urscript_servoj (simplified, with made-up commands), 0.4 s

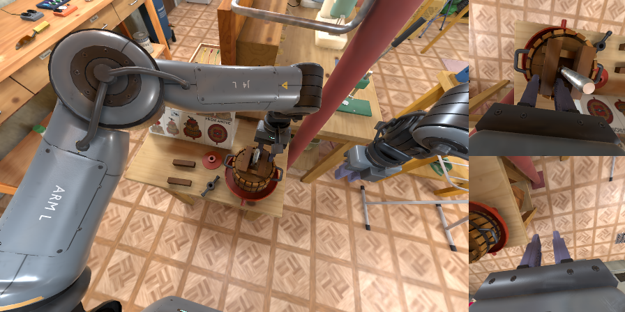R joints 135 43 -131 112 -72 27 -28, 458 -268 204, 0 0 -100, -1 -100 0, 26. L joints 117 -5 -119 72 -72 46 161, 488 -29 171, -20 2 -98, 7 100 0, 33. Torso joints 552. Base. Camera 222 15 645, 45 11 -89, 24 -97 0
right: servoj([2.3594, 0.7422, -2.2783, 1.9540, -1.2489, 0.4696, -0.4808])
right: rq_move(184)
left: servoj([2.0357, -0.0903, -2.0817, 1.2637, -1.2617, 0.7974, 2.8048])
left: rq_move(166)
set_torso([0.552])
set_base([0.000, 0.000, 0.0000])

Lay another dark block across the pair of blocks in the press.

right: servoj([2.3608, 0.7413, -2.2773, 1.9530, -1.2499, 0.4717, -0.4809])
left: servoj([2.1158, -0.0651, -2.1260, 1.2862, -1.2596, 0.8701, 2.7283])
set_torso([0.551])
set_base([0.000, 0.000, 0.0002])
